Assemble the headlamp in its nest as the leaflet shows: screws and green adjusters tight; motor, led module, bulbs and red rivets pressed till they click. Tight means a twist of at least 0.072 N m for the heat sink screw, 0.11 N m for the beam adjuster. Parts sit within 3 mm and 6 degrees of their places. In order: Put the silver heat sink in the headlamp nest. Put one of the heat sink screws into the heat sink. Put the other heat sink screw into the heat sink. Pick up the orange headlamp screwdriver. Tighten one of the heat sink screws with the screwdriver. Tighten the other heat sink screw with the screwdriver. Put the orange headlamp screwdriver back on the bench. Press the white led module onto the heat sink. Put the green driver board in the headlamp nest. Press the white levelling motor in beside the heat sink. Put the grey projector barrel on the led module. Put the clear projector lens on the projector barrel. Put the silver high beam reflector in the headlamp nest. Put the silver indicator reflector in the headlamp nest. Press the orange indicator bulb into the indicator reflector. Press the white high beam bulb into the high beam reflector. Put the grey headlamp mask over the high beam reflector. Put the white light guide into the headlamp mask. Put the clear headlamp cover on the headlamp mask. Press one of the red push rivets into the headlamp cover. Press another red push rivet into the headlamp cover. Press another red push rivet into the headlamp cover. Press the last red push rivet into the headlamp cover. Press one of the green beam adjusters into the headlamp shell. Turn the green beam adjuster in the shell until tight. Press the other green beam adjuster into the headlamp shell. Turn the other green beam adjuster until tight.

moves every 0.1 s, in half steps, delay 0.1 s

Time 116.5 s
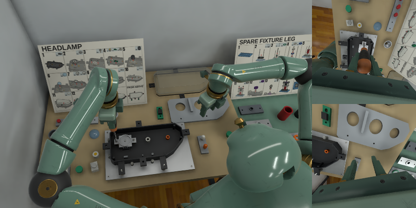C555 R562697379500600500580500561045e634636381 L472679353501600500506500600029e446642287

L500506500500610500500
L500506500500610500500
L500506500500610500500
L500506500501608498500
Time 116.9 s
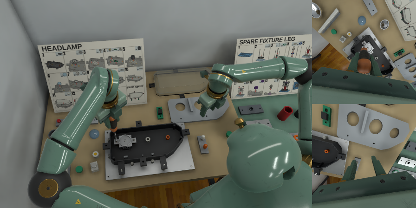C555 R562697379500600500579500561045e634637381 L472679353500600500576500565029e447639287

L500506500501594498500
L500506500501578498500
L500506500501568498500
L500506500501568498500
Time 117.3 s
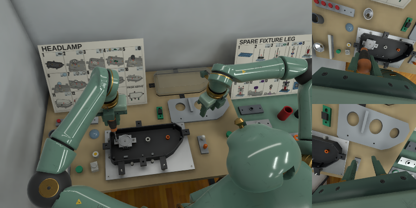C555 R562697379500600500579500561045e634636381 L472679353500600499600500499029e448637286

L500506500501568498500
L500506500501568498500e502492494
L500506500501566498500
L500506500501568498500
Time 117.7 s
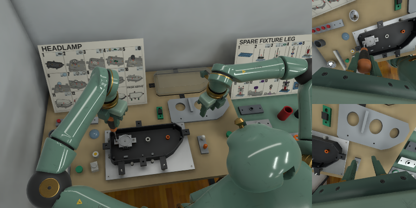C555 R562697379500600500579500561045e634636381 L471679353500600499591500458029e448636286

L502506501501568498500
L502506501499570498500
L501506498499570498500
L501506498501568498500
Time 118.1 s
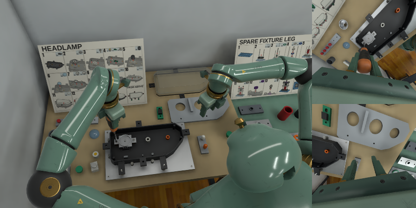C555 R562697379500600500580500561045e634636381 L471679353499600499555500417029e449634285

L501506498501560498500
L500506500499552498500
L500506500499548498500
L501506498498546499500
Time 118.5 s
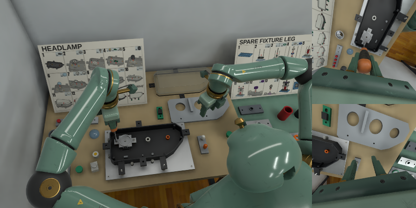C555 R562697379500600500579500561045e634636381 L471679353499600500525500403029e449634285

L501506498498548499500
L501506498498548499500
L501506498498548499500
L501506498498548499500
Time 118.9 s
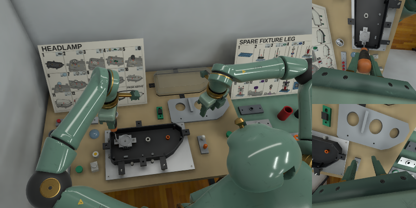C555 R562697379500600500580500561045e634636381 L471679353499600500491500400029e449634285

L501506498498548499500
L501506498498550499500
L501506498498550499500
L501506498498550499500
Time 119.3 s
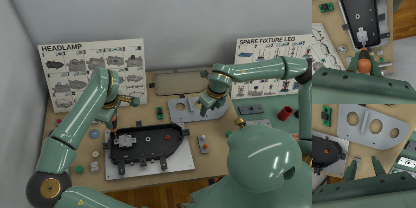C555 R562697379500600500580500561045e634636381 L471679353499600500461500408029e449633284

L501506498498550499500
L501506498498550499500
L501506498498550499500
L501506498498550499500
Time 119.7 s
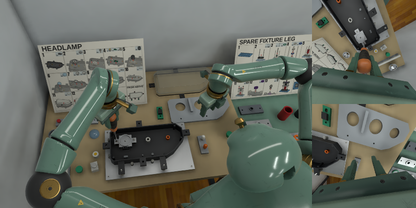C555 R562697379500600500580500561045e634636381 L471679353499600501438501422029e449633284

L501506498498550499500
L501506498498548501500
L501506498498534501500
hold
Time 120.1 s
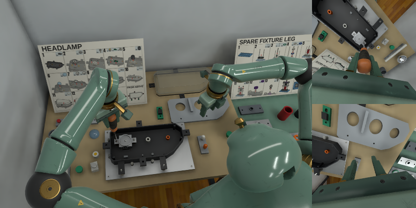C555 R562697379500600500580500561045e634636381 L471679353500600501418500442029e449633284

L499506498498512499500
hold
hold
R500494500501516502500 L501502498498496501500
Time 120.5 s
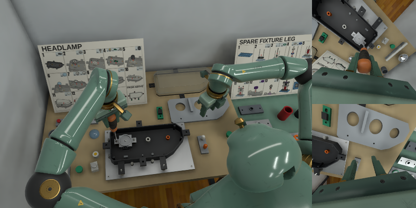C555 R562697379500600500580500561045e634636381 L471679353500600501417501444029e449633284

R502488501503534503500 L501496496498484501500
R503488503507552504500 L501488496498486501500
R502488501510568503500 L503478497
R504488501513588504500 L512482502500500500500
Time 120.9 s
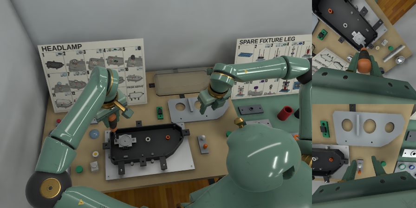C555 R562695380499600504594500534045e635636381 L471678353499600500422499437029e450632284

R505488504514600502500 L522490504502500499500
R507488504515606498500 L534496506503500497500
R510488503514608494500 L545498509506500493500
R510486501513608491500 L559498511510500488500
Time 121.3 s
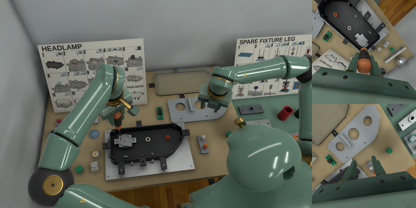C555 R563693380507599514592499460045e632633380 L477676354501600502422502437029e451631286

R511486499513608491500 L571498515513502483500
R512486495510608488500 L580500518516502480500e497512510
R511486493506610485500 L590500521518502476500
R509486492503610484500 L596500520519502477500
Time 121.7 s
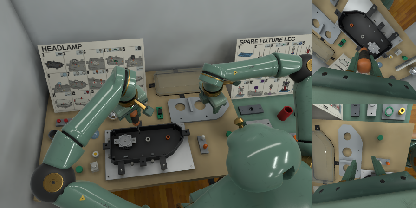C555 R566690380526596508533499405045e625630378 L493676358513598512423518439029e451633288

R507486492501610484500 L598500521520502475500
R505488489496610484500 L598498521520502475500
R503488488492610485500 L598498521520502475500
R502486488489608486500 L600498521520502475500
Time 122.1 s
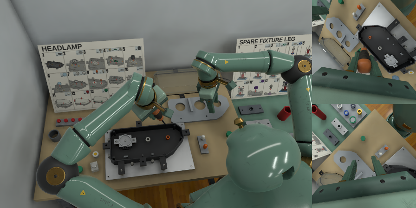C555 R567687378534592481451500413045e620631379 L514676362531592525427539444029e451637294

R499484489488606490500 L596496520520500475500
R497486491485608494500 L592496519520502475500e510514530
R493486494483610495500 L589498518519502477500
R493486496484608497500 L578502517517502478500
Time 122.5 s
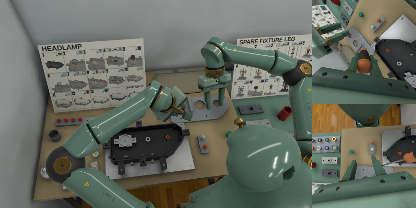C555 R566684376511587451403499477045e627641383 L535675367547581536436559451029e452641301

R492486500485604502500 L569504514514502481500
R489486501486596506500 L557508511510500486500
R491486502488586507500 L550510509509500490500
R493486502490568505500 L536514506
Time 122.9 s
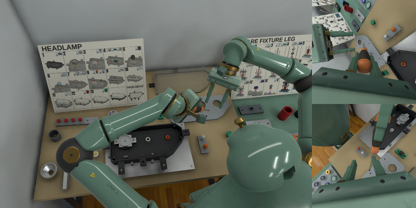C555 R564681377470581449413500550045e645654385 L549677369556571543444570457029e456644308

R495488503492554506500 L524516503503500497500
R499490504494538505500 L512516502
R501492502497524503500 L506512500
R502494501499512502500
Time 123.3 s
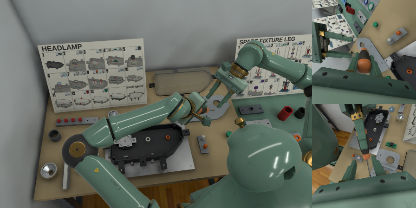C555 R563679378451577459437501578045e656659383 L553681370558569544445572458029e458646312

hold
hold
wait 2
R493508496
R485518494
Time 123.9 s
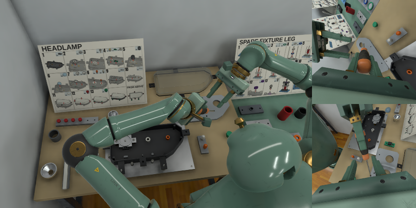C555 R563678378449577461440500580045e658659382 L554681370557569544445572458029e458646312

R479528492
R477534487
R477532485
R481528486
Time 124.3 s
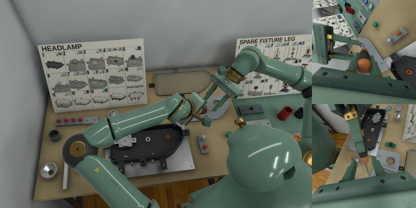C555 R559684376449577461439500580045e655661383 L554681370557569544445572458029e458646312

R485522487
R490514491
hold
R501500498
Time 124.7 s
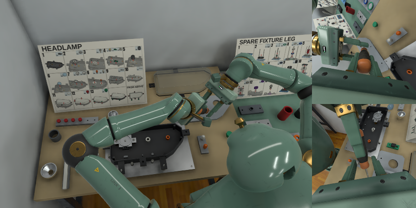C555 R556689374449577461439500580045e653664384 L554681370557569544445572458029e458646312

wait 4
R501498498
hold
hold
R501498498500500500460
R501498498500500500460
R501498498500500500460
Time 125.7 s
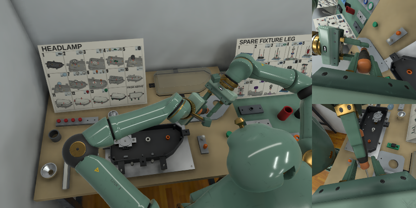C555 R556689373449577461439500580028e653664384 L554681370557569544445572458029e458646312

R501500498500500500490
R501500498500500500490
R501500498500500500490
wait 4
L500500500500500500521
hold
